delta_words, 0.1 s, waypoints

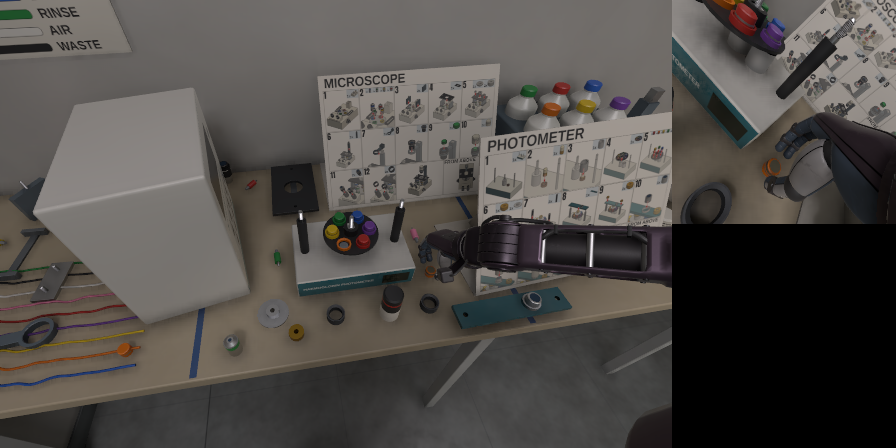R 192 533 365, 0 100 0, -32 0 95, 30, tips 12 18 104, 20 61 105, 5 61 105, -9 34 53, -18 33 48. Base. Head -12 48. Camera 564, 0 74 67, 100 0 0

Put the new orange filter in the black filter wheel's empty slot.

R left 3 up 16 near 7 tipaway 0 open 1t500499500i500499500m500500500r500500501l500500500 B500500500
